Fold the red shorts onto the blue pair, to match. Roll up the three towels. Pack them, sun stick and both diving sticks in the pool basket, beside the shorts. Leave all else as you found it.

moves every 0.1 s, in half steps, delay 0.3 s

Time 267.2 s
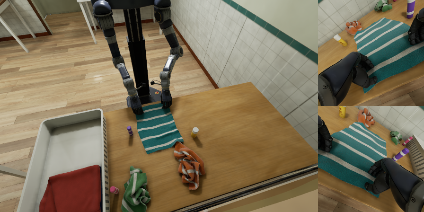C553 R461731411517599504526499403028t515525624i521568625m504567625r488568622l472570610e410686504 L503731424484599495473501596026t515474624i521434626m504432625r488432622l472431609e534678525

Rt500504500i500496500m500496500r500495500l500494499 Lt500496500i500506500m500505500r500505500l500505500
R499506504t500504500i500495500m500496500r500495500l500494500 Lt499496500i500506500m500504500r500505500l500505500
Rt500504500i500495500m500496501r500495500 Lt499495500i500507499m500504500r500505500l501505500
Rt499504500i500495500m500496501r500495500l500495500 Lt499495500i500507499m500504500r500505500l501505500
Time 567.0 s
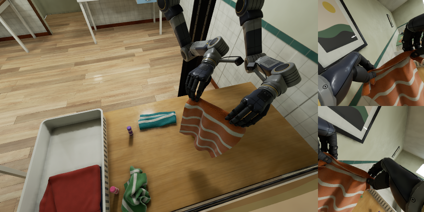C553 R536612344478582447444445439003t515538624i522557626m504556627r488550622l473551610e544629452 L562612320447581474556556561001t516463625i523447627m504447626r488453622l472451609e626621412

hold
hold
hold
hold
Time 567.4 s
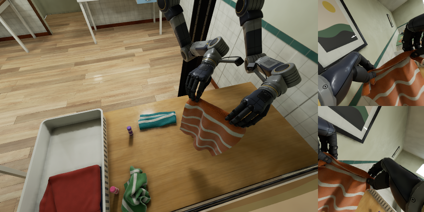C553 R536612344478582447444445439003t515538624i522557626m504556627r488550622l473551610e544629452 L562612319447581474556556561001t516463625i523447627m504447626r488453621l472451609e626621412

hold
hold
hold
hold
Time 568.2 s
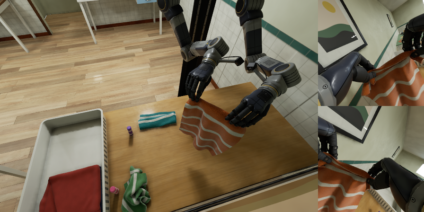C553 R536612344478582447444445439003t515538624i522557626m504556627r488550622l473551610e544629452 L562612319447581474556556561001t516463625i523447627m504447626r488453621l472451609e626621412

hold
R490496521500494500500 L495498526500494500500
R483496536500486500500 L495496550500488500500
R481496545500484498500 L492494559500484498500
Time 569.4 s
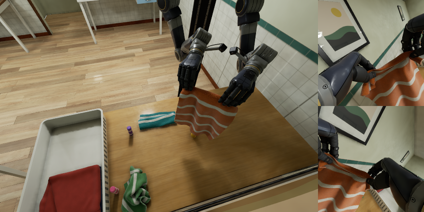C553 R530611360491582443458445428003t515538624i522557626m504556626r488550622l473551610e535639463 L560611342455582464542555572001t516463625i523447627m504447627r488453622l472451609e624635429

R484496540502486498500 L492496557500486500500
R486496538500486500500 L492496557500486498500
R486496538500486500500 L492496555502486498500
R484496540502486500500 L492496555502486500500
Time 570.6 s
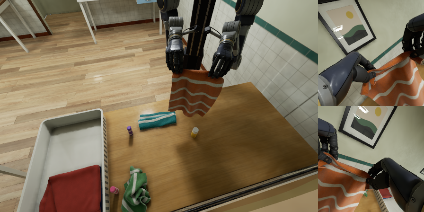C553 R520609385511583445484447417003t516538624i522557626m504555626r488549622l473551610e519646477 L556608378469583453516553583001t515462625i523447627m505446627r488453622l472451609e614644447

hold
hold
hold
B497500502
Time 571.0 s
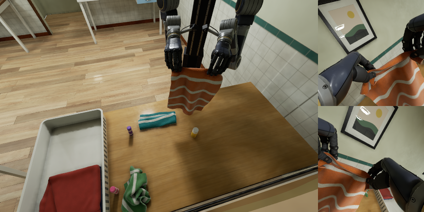C553 R520609385511583445485447417003t516538624i522557626m504555626r488549622l473551610e519646477 L555608379470583453515553584001t515462625i521446627m505446627r488453622l472451609e614644447

B489499508
B479498516
B468498523
B459497530
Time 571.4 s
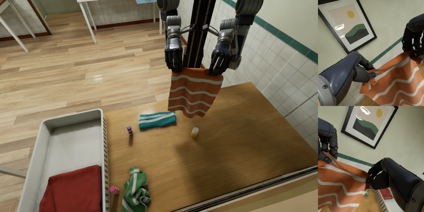C553 R521609386512583445486447416003t516538624i522557626m504555626r488549622l473551610e519646479 L557609380471583453514552584001t515462625i521446627m505446627r488453622l472451609e615644450

B451496536
B444496541
B439495545
B437494547
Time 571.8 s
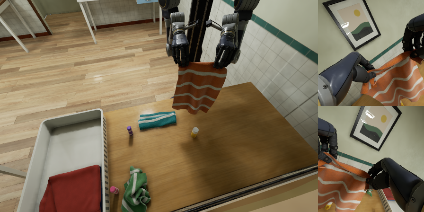C553 R533609401517583446493447416003t517538624i522557626m504555626r488549622l473551610e522646493 L569608398475583450507553585001t514462625i521446627m505446627r488453622l472451609e620644472

B436494548
B435494548
B437494546
B442495543
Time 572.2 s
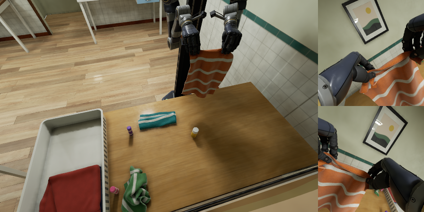C553 R549609426524583449506447416003t517538624i522557626m504555626r488549622l473551610e525646514 L585608428482583447495553585001t514462625i521446627m505446627r488453622l472451609e625644508

B447495539
B454496534
B462497528
B472498521
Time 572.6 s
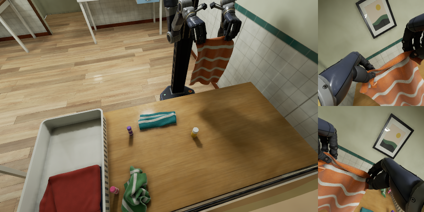C553 R560608451531583453517446417003t517538624i522557626m504554626r488549622l473551610e524646535 L595608458490583445483553583001t514462625i521446627m505446627r488452622l472451609e624644542

B482499513
B493500506
hold
hold
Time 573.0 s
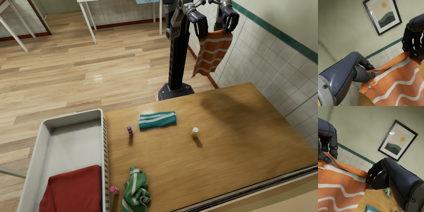C553 R563608464534583455522446419003t518538624i522557626m504554626r488549622l473551610e523646545 L598608474493583444478553582001t514462625i521446627m505446627r488452622l472451609e622644559

hold
hold
hold
hold
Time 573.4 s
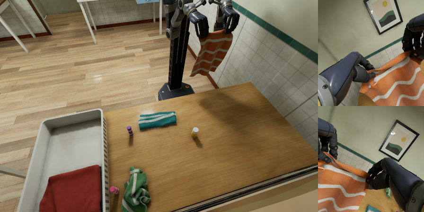C553 R564609462534583456523447418003t518538624i522557626m504554626r488549622l473551610e523646545 L599609472493583445477552582001t514462625i521446627m505446627r488452622l472451609e622644560

hold
hold
hold
hold
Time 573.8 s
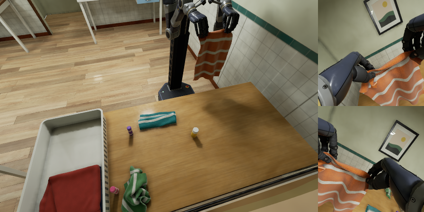C553 R564608464534583455523447419003t518538624i522557626m504554626r488549622l473551610e523646545 L599608473494583445477553582001t514462625i521446627m505446627r488452622l472451609e622644560

R499498504 L499498504
R499500506 L497500507
R499508504e500510500 L499508504e500510500
R498522502e503524497 L498522502e502522498
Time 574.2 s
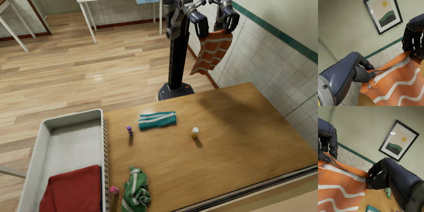C553 R564609463534583455523447418003t518538624i522557626m504554626r488549622l473551610e523646545 L599608473494583445477553582001t514462625i521446627m505446627r488452622l472451609e622644560

R498534500e505536497 L500534502e501536496
R498542500e498542500 L500542502e500542502
R498550502e487544507 L500550502e497544513
R499548504e487542507 L500548502e497544513
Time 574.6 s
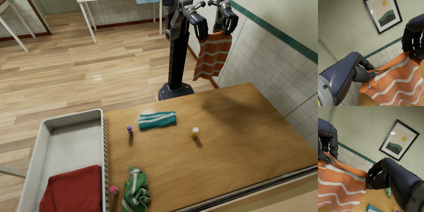C553 R564614463534583455523447418003t518538624i522557626m504554626r488549622l473551610e523651546 L599613473494583445477553582001t514462625i521446627m505446627r488452622l472451609e622649560

R499542504e497540503 L499540504e499540504
R498538502e502540500 L499538504e500540500
R500538502e502540498 L500540502e500540500
R500536502e505540497 L500538502e501540496
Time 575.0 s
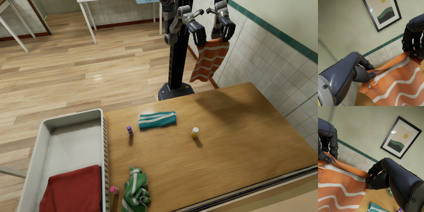C553 R564624464534583455523447418003t518538624i522557626m504554626r488549622l473551610e520660547 L599624473494583445477553582001t514462625i521446627m505446627r488452622l472451609e621659562

R498536502e505540497 L500536502e501540496
R498538502e504540499 L500536502e501540496
R498540502e500540500 L499540504e500540500
R498540502e498540500 L499540504e500540502
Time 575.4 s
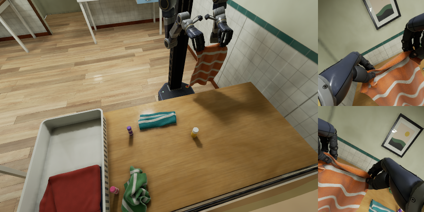C553 R564633463534583455523447418003t518538624i522557626m504554626r488549622l473551610e521669547 L599633473493583445477553582001t514462625i521446627m505446627r488452622l472451609e621668562

R498538502e500540500 L500538502e500540500
R498538502e502540500 L500538502e502540498
R498538502e503540497 L498538502e501540496
R498532502e513538493 L500532502e504538489
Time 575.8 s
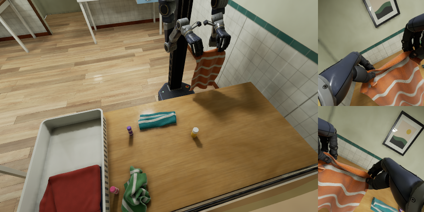C553 R564642463534583455523447419003t518538624i522557626m504554626r488549622l473551610e520678547 L599642473494583445477553582001t514462625i521446627m505446627r488452622l472451609e621677562

R498520502e520532489 L500520502e506530480
R498508502e513516493 L500508502e505516487
hold
hold
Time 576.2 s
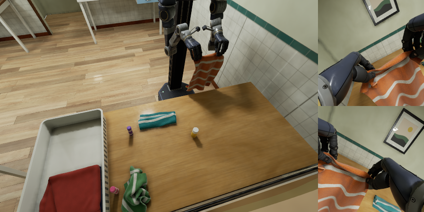C553 R564649463534583455523447418003t518538624i522557626m504554626r488549622l473551610e523686546 L599649473494583445477553582001t514462625i521446627m505446627r488452622l472451609e622685560

L499500504
hold
hold
R500500502
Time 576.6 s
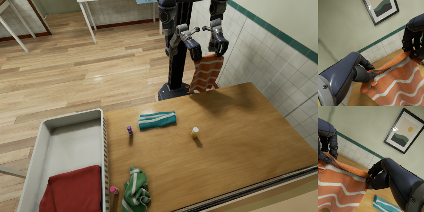C553 R564649463534583455523447419003t518538624i522557626m504554626r488549622l473551610e523687545 L599649473493583445477553582001t514462625i521446627m505446627r488452622l472451609e622685560

hold
hold
hold
R498500502
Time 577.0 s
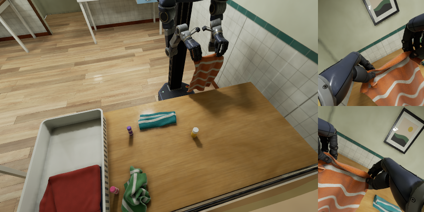C553 R564650463534583455523447418003t518538624i522557626m504554626r488549622l473551610e523687545 L599649473494583445477553582001t514462625i521446627m505446627r488452622l472451609e622685560

hold
hold
hold
hold
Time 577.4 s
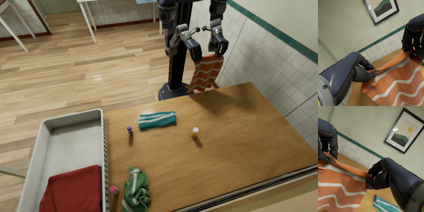C553 R564650463534583455523447418003t518538624i522557626m504554626r488549622l473551610e523687545 L599649473494583445477553582001t514462625i521446627m505446627r488452622l472451609e622685560

hold
hold
hold
hold
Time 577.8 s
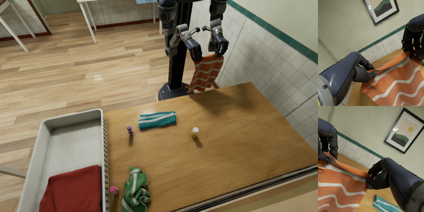C553 R564650463534583455523447418003t518538624i522557626m504554626r488549622l473551610e523687545 L599649473494583445477553582001t514462625i521446627m505446627r488452622l472451609e622685560

hold
hold
hold
hold
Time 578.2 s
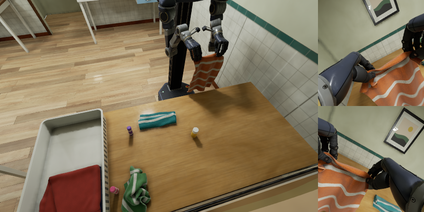C553 R564650463534583455523447418003t518538624i522557626m504554626r488549622l473551610e523687545 L599649473494583445477553582001t514462625i521446627m505446627r488452622l472451609e622685560

hold
hold
hold
hold
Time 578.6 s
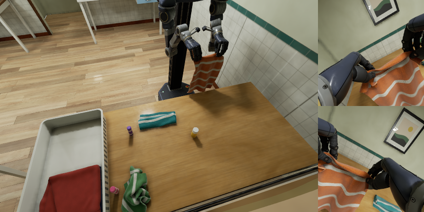C553 R564650463534583455523447418003t518538624i522557626m504554626r488549622l473551610e523687546 L599649473494583445477553582001t514462625i521446627m505446627r488452622l472451609e622685560

hold
hold
hold
hold
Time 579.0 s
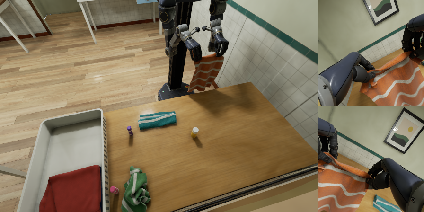C553 R564650463534583455523447418003t518538624i522557626m504554626r488549622l473551610e523687546 L599649473494583445477553582001t514462625i521446627m505446627r488452622l472451609e622685560

hold
hold
hold
hold
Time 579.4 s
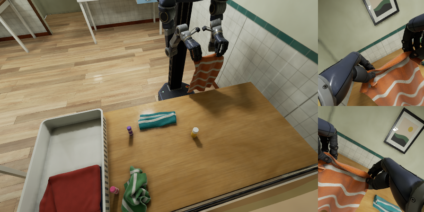C553 R564650463534583455523447418003t518538624i522557626m504554626r488549622l473551610e523687545 L599649473494583445477553582001t514462625i521446627m505446627r488452622l472451609e622685560

R496510519 L496510519
R493520534 L495522534
R492526530500500500500 L495528532
R496534519 L496534519
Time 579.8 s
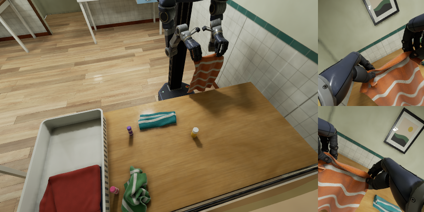C553 R564651465534583456523447418003t518538624i522557626m504554626r488549622l473551610e520687547 L599651474493583445477552582001t514462625i521447627m505446627r488452622l472451609e621686562

R498544509 L500544508
R500552500502500502500 L500552500
R500556498 L502558500
R500560500 L502562500500500500500
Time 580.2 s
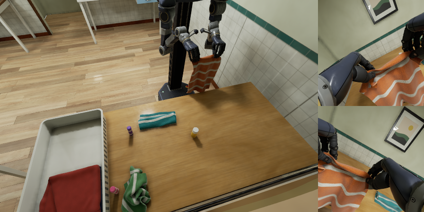C553 R563659469534583456523447418003t518538624i522557626m504554626r488549622l473551610e505687554 L598658479493583445477553582001t514462625i521446627m505446627r488452622l472451609e615688578

R500564502 L500564502
R498564500 L500564502502500500500
R500564500 L502562500
R502562498502500500500 L502562498
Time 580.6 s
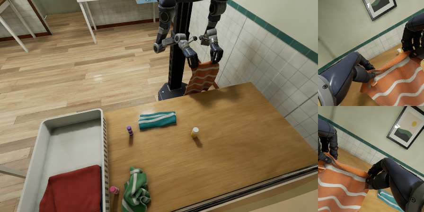C553 R563672469533584457523448418003t518538624i522557626m504554626r488549622l473551610e493685560 L598672478493583445478552582001t514462625i521447627m505446627r488452622l472451609e609686593

R501558496 L503560495
R502556491 L504556491
R504556483498500500500e496500499 L507554484
R507554476 L507554478498500500500
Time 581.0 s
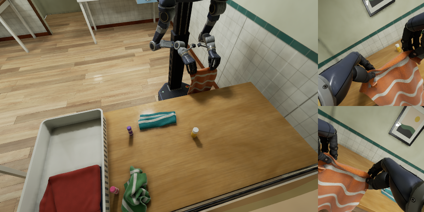C553 R564686468534584457523449417003t518538624i522557626m504554626r488549622l473551610e487682563 L598686477493584446478552583001t514462625i521447627m505446627r488452622l472451609e605684600

R508552472 L510552469
R507550468 L511550465
R508546463498500500500 L511548465
R510544463 L511544465
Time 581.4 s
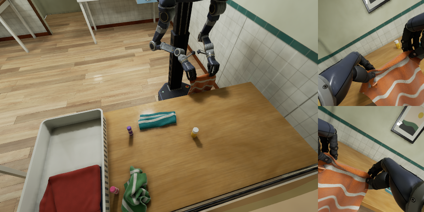C553 R565699462533584457523448418003t518538624i522557626m504554626r488549622l473551610e488683562 L600699472493583445478552582001t514462625i521447627m505446627r488452622l472451609e605685598

R509538465498500498500 L511536465498500498500
R509532465 L511532465
R508528463 L511530465
R510528461498500500500 L512528463498498500500
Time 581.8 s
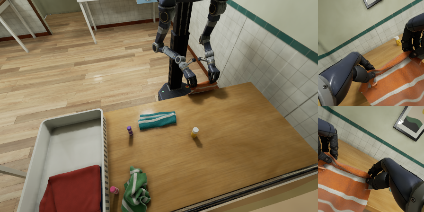C553 R567709454534583456523447418003t518538624i522557626m504554626r488549622l473551610e495685559 L602709463494583445478553582001t514462625i521447627m505446627r488452622l472451609e608686591

R511526459 L511524459
R511522459 L511522457
R511520459498500500500 L513520456498500498500
R511518457 L511516459
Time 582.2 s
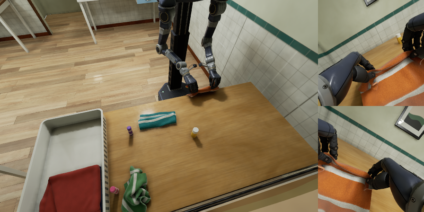C553 R570716445534583455523447418003t518538624i522557626m504554626r488549622l473551610e505687555 L604715454494583444477553581001t514462625i521446627m505446627r488452622l472451609e613688582

R511514457498500498500 L511514459
R513512456 L513512456498500500500
R513510454 L513510454
R513508454496500501500 L513510454498500498500
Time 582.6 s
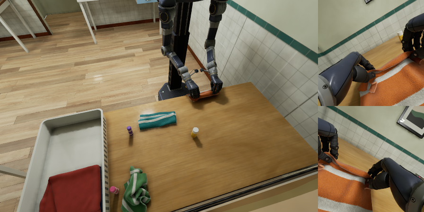C553 R573720435535582455522446419003t518538624i522557626m504554626r488549622l473551610e516688549 L607720444494582443478554581001t514462625i521446627m505446627r488452622l472451609e618687572

R513508454 L513508454
R511506457 L511504457498500500500e512488450
R504500472 L507500474
hold
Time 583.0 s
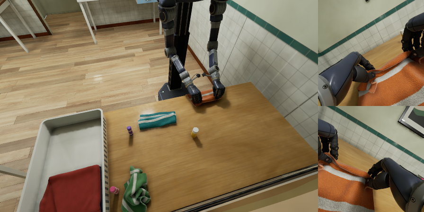C553 R576723424534582453522445420003t518538624i522557626m504554626r488549622l473551610e522687540 L610723433495582442478555580001t514462625i521446627m505446627r488452622l472451609e620686561

hold
L501496504
hold
hold
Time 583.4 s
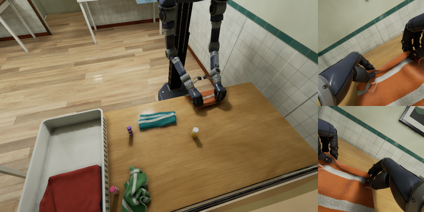C553 R576723420534582453523445420003t518538624i522557626m504554626r488549622l473551610e522686536 L611723430494581442478556580001t514462625i521446627m505446627r488452622l472451609e622685557

R502500500 L502498502
R502498502 L502498502
L502498502
hold
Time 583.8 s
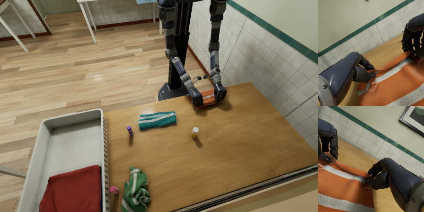C553 R577723420534581453522445420003t518538624i522557626m504554626r488549622l473551610e522686536 L611723430494581442478556580001t514462625i521446627m505446627r488452622l472451609e622685557

hold
hold
hold
hold
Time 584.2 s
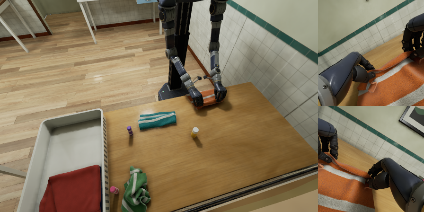C553 R577723420534581453522445420003t518538624i522557626m504554626r488549622l473551610e523686536 L612723430494581442478556580001t514462625i521446627m505446627r488452622l472451609e622684557

B506500500
B517500499
B528500499
B538500499
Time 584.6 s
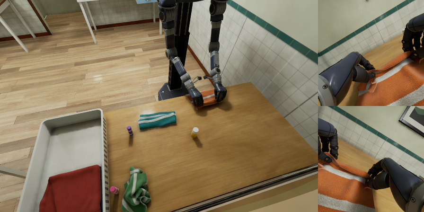C553 R577723420534581453522444420003t518538624i522557626m504554626r488549622l473551610e523686535 L612723429494581442478556580001t514462625i521446627m505446627r488452622l472451609e622684556

B545500499
B548500498
B549500498
B546501499
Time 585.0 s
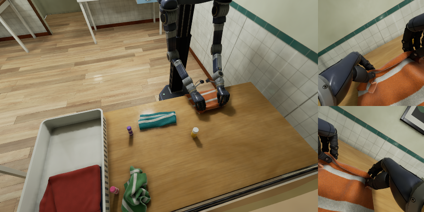C553 R581723404534581453522445420003t518538624i522557626m504554626r488549622l473551610e527686520 L616723413494581442478556580001t514462625i521446627m505446627r488452622l472451609e626684540

B541501499
B533500499
B523500499
B512500499
